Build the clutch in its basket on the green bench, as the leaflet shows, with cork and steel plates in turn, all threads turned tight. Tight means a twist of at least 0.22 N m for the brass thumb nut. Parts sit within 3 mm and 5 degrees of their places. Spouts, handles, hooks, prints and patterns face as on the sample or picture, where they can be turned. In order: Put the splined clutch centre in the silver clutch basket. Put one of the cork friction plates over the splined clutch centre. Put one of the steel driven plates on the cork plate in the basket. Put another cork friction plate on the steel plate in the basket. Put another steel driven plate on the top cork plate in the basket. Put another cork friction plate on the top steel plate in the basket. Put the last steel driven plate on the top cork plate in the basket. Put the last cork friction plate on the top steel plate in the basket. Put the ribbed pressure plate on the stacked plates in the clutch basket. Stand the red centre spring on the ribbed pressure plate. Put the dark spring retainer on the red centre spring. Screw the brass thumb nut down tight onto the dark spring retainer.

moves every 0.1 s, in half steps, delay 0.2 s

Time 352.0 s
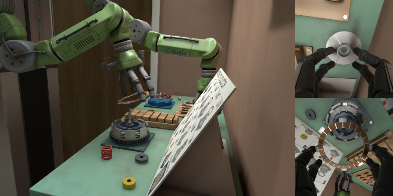C513 R492538423525597501452512587118t518432648i518567647m482561649r482439649e406507416 L563563456505600499598495481040t519528646i518472647m482472647r482528646e489482484

R495520489498500526500
R494530492499502520500
R495540496499502513500
R496548498500500507500t500503500i500493502
R496546498499500503500
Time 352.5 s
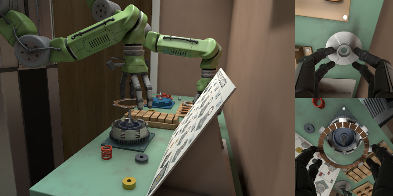C513 R491543421504600500452502588118t518432647i518567647m482561649r482439649e415504416 L563563456505600499598495481040t519528646i518472647m482472647r482528646e489482484

R497540499
R497528499
R497516499
R498506501t500503501i500496501r500499500
Rm500501500
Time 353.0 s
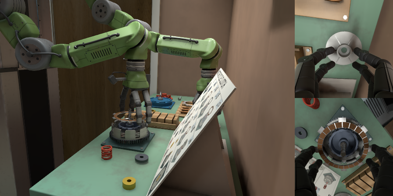C513 R490555420500600500452500588118t518432647i518566647m482561649r482439649e414506416 L563563456505600499598495481040t519528646i518472647m482472647r482528646e489482484

hold
Rt500504501m500500499
R497500499t500505501i500495501m500499500r500501500 L497500499
R497506499t500506501i500493501m500497500r500502500 L498508501500498500500
R497512499501500497500 L501516502
R497522499i500493501m500499499 L501528502
